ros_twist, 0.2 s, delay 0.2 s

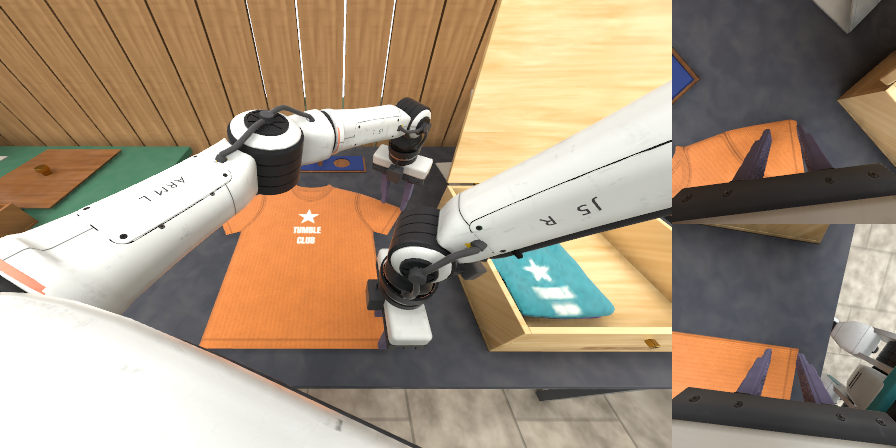R 303 -10 836, 0 0 -100, -94 -34 0, 45. L 658 34 837, 17 -4 -98, -22 -97 0, 47. Base. Head 20 48. Camera 144 27 1279, 63 23 -74, 34 -94 0

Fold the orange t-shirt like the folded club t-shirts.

right_twist: {linear: {x: 0.005, y: 0.002, z: -0.027}, angular: {x: 0.00, y: 0.00, z: 0.00}}
right_gripper: {position: 0.045}
left_twist: {linear: {x: 0.001, y: 0.004, z: -0.024}, angular: {x: 0.00, y: 0.00, z: 0.00}}
left_gripper: {position: 0.047}
cmd_vel: {linear: {x: 0.000, y: 0.000}, angular: {z: 0.00}}
head: {pan: 0.00, tilt: 0.00}
